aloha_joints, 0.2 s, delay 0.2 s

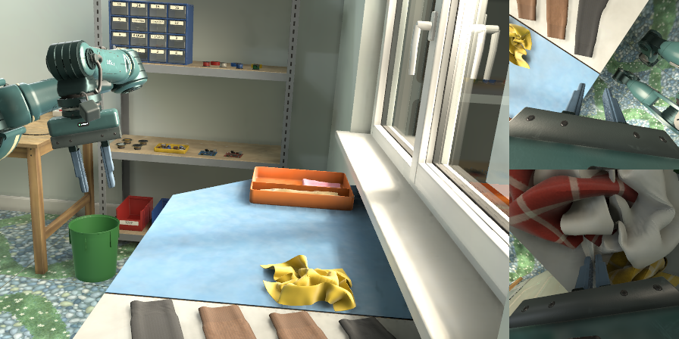R joints 103 75 -122 86 95 -71 -66, 434 -493 754, 1 1 -100, 97 -25 1, 7. L joints 111 45 -82 132 106 -96 19, 323 137 965, 18 0 -98, -92 -34 -17, 33. Torso joints 268. Base. Camera 661 -659 1242, -8 96 -28, 99 10 6
[1.933, 0.786, -1.434, 2.310, 1.844, -1.677, 0.328, 0.30, 1.804, 1.305, -2.125, 1.508, 1.661, -1.234, -1.147, 0.06, 0.268, 0.000, 0.000, 0.000]

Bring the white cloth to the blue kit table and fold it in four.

[1.933, 0.785, -1.433, 2.310, 1.844, -1.677, 0.328, 0.30, 1.803, 1.310, -2.125, 1.517, 1.656, -1.233, -1.142, 0.02, 0.268, 0.000, 0.000, 0.000]
